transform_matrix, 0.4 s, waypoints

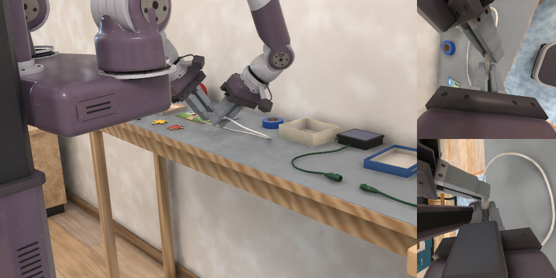R 424 -17 72, -29 62 -73, 92 -2 -39, 17. L 425 20 84, 47 -29 -83, -87 2 -50, 13. Base. Camera -501 -924 413, 67 68 -29, 70 -71 -6
right matrix: 0.257 0.922 -0.290 0.424 0.782 -0.022 0.623 -0.017 0.568 -0.387 -0.726 0.072; gripper: 0.017
left matrix: -0.160 -0.867 0.472 0.425 -0.957 0.019 -0.290 0.020 0.243 -0.498 -0.833 0.084; gripper: 0.013
base: 0.000 0.000 0.000

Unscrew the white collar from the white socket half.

right matrix: 0.206 0.952 -0.225 0.426 0.781 -0.021 0.625 -0.019 0.590 -0.304 -0.748 0.073; gripper: 0.000
left matrix: -0.157 -0.867 0.473 0.426 -0.958 0.018 -0.285 0.020 0.239 -0.498 -0.834 0.084; gripper: 0.000
